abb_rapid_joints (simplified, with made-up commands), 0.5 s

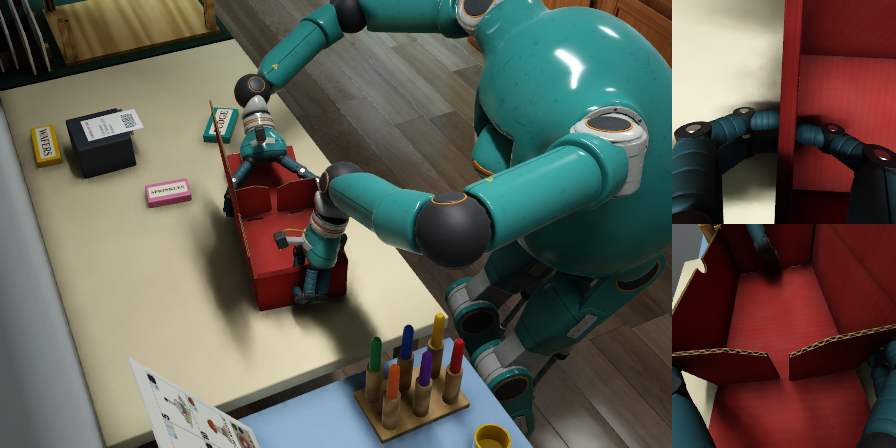R joints 73 64 -59 90 -46 50 -164, 527 -96 47, -1 85 -53, 100 -2 -5, 126, tips 0 -95 132, 12 87 138, -12 84 140. L joints 114 57 -100 113 -111 66 1, 518 123 27, 32 3 -95, 4 -100 -2, 9, tips 0 17 128, 12 -9 128, -12 -9 128. Torso joints 406. Base. Camera 672 1051 1039, -17 -72 -67, -98 22 1
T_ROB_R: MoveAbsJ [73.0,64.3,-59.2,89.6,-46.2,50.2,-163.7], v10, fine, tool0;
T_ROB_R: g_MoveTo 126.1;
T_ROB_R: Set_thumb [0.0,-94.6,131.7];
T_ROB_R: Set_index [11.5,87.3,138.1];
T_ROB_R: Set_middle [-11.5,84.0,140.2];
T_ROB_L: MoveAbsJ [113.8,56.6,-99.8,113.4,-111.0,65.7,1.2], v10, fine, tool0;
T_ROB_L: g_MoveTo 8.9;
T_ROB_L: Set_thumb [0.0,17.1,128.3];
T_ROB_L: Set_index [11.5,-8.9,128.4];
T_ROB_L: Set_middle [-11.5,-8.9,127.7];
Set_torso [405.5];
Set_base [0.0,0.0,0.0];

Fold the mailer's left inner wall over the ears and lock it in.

T_ROB_R: MoveAbsJ [73.3,64.1,-59.4,89.7,-46.4,50.1,-163.3], v10, fine, tool0;
T_ROB_R: Set_thumb [0.0,-92.5,133.9];
T_ROB_R: Set_index [11.5,84.3,140.1];
T_ROB_R: Set_middle [-11.5,83.5,141.2];
T_ROB_L: MoveAbsJ [113.5,56.0,-100.6,114.7,-115.0,66.3,3.8], v20, fine, tool0;
T_ROB_L: g_MoveTo 0.0;
T_ROB_L: Set_thumb [0.0,2.7,120.2];
T_ROB_L: Set_index [11.5,6.4,120.4];
T_ROB_L: Set_middle [-11.5,5.8,121.5];
Set_base [0.0,-0.1,0.0];
